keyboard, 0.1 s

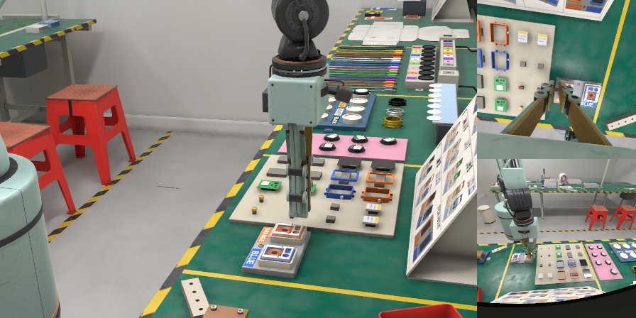R 90 501 1040, 0 100 1, -29 1 -96, 14. Camera 1371, -1 37 93, 100 4 0

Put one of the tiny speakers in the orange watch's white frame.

> f3 s6 x2
